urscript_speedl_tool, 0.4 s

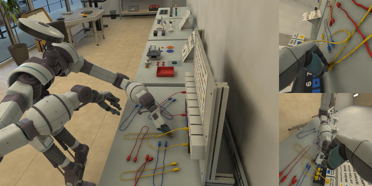R -164 689 1009, 65 76 -5, 14 -6 99, 9, tips 21 37 154, 23 79 155, 9 54 92. L 129 944 1100, 64 77 0, -7 6 100, 0, tips 21 -46 150, 26 -61 150, 8 -56 79. Base. Camera 1830, -3 50 86, 100 6 0

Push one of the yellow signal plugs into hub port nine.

speedl(in_tool([0.000, 0.000, 0.000, 0.00, 0.00, 0.00]), a=5) # right
rq_move(237) # right
set_thumb([0.000, 0.000, 0.000]) # right
set_index([0.000, 0.000, 0.000]) # right
set_middle([0.000, 0.000, 0.000]) # right
speedl(in_tool([-0.042, -0.004, -0.050, 0.00, 0.00, 0.00]), a=5) # left
rq_move(255) # left
set_thumb([-0.002, 0.025, 0.015]) # left
set_index([-0.008, -0.037, 0.020]) # left
set_middle([0.000, 0.005, 0.035]) # left
set_base([0.000, 0.000, 0.000])
